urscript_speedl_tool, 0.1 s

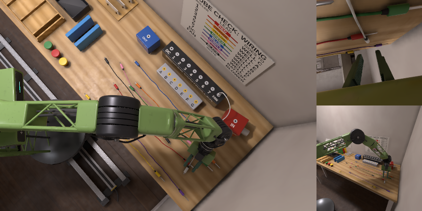R 108 1132 -102, -46 58 -68, 83 0 -56, 34. Camera 1188, -3 99 17, 100 3 0

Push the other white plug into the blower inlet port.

speedl(in_tool([0.012, 0.003, 0.035, 0.00, 0.00, 0.00]), a=5)
rq_move(201)
